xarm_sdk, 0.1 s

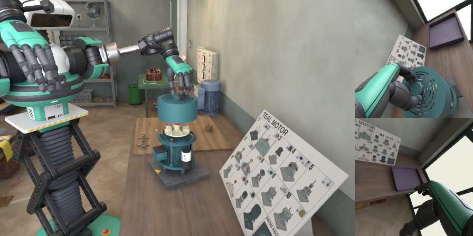R 462 -213 423, 0 0 -100, 100 0 0, 96, tips 15 -12 123, 21 106 124, 4 106 125, -13 107 122, -28 104 102. L 542 205 318, 1 1 -100, -96 26 -1, 32, tips 15 -22 124, 24 -68 126, 6 -68 125, -10 -42 56, -22 -42 51. Base. Camera 1042 -465 539, -56 75 -35, 80 60 0
right.set_servo_cartesian([462.1, -213.1, 422.9, -179.8, 0.0, 89.9])
right.set_gripper_position(850)
right.move_thumb(15.0, -12.0, 123.1)
right.move_index(21.1, 105.7, 124.2)
right.move_middle(4.0, 106.4, 125.3)
right.move_ring(-12.5, 106.7, 121.6)
right.move_little(-28.1, 104.4, 102.2)
left.set_servo_cartesian([541.5, 205.1, 317.9, -179.7, 0.4, -105.4])
left.set_gripper_position(281)
left.move_thumb(15.0, -21.6, 124.4)
left.move_index(23.7, -68.1, 125.6)
left.move_middle(5.7, -68.4, 125.2)
left.move_ring(-10.1, -42.1, 56.1)
left.move_little(-22.0, -41.8, 51.0)
base.move(0.0, 0.0, 0.0)

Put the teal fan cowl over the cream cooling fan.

right.set_servo_cartesian([461.2, -212.3, 424.1, -179.9, 0.0, 89.9])
left.set_servo_cartesian([544.9, 198.4, 310.5, -179.3, 0.0, -105.9])
left.set_gripper_position(150)
left.move_thumb(17.1, -48.2, 116.5)
left.move_index(21.8, -53.6, 121.6)
left.move_middle(5.4, -56.1, 121.1)
left.move_ring(-10.6, -41.6, 56.7)
left.move_little(-21.3, -41.0, 51.7)
base.move(0.0, -0.1, 0.0)
